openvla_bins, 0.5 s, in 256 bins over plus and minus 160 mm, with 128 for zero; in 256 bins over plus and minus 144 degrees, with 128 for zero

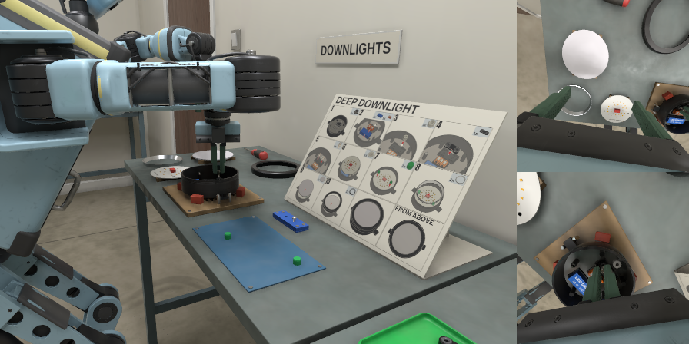R -105 -11 986, -1 96 28, 99 -3 13, 7. L -183 -203 1232, -1 96 28, 40 26 -88, 110. Base. Camera 335, 1 -96 -28

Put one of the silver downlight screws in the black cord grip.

128 135 130 128 128 128 0 128 128 128 128 128 128 255 128 128 128
